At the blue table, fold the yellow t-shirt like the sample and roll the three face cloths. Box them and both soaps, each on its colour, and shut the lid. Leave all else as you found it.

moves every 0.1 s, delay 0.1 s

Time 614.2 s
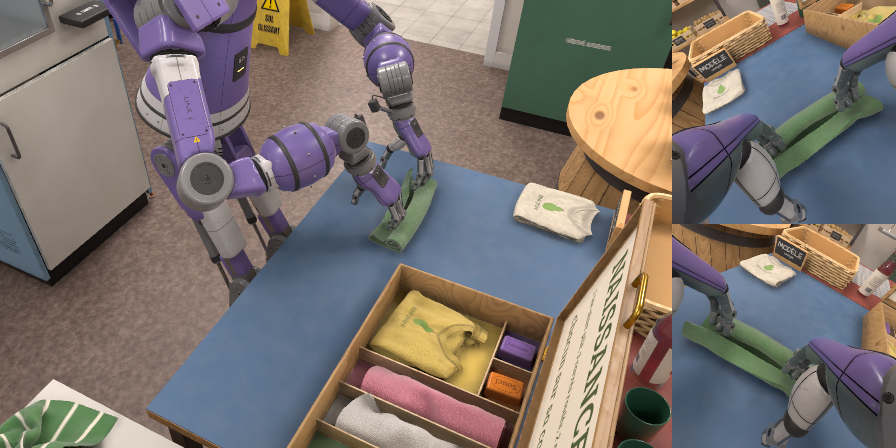C542 R518713503483596524590525465077t515501625i521593626m504592626r487593622e438665461 L533713535471596500417475550076t515499624i521408626m504408625r487407622e518662623

R496502502 L495501503
R495502503 L495501503
R495501503 L495502503
R494502503 L495502503
R494502503 L494502503
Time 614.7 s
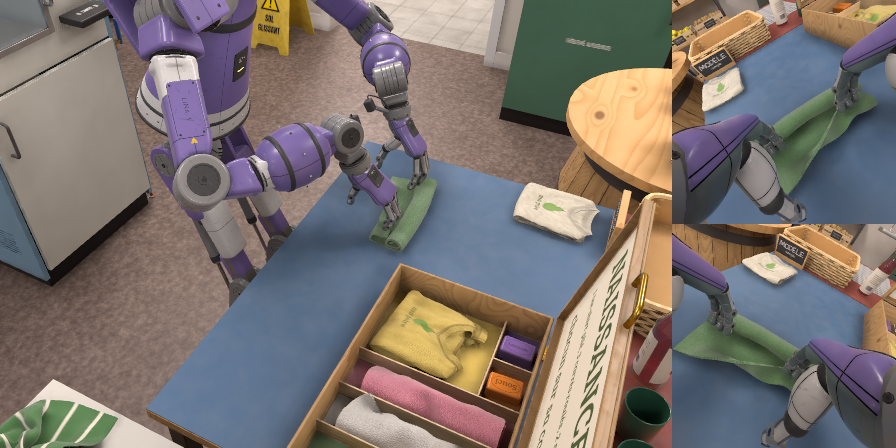C542 R515714504483596523590525465077t515501625i521593626m504592626r487593622e436665461 L531714536471596500417475550076t515499624i521408626m504408625r487407622e517662624

R494502503 L494502503
R494502503 L494502503
R493502503 L493502503
R493502503 L492502503
R493502504 L492502504
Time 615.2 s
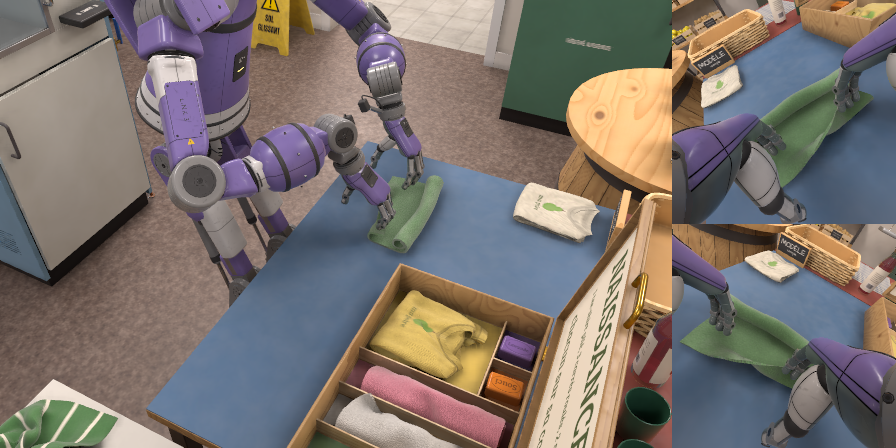C542 R512715505483596523590525465077t515501625i521593626m504592626r487593622e434666461 L528715537471596499417475550076t515499624i521408626m504408625r487407622e515663626

R492502504 L493502504
R493502504 L494502504
R494501503 L494502503
R495501503 L495502503
hold
